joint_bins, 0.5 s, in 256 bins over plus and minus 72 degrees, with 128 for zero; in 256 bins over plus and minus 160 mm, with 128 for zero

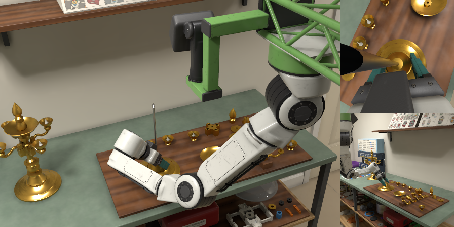R joints -73 35 56 64 -67 -83 88, 808 200 62, 31 -53 -79, -86 -50 0, 70. Torso joints 597. Base. Camera -322 543 1035, 79 -28 -54, -36 -93 -4

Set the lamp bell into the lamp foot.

128 128 128 128 128 128 128 223 128 128 128 128
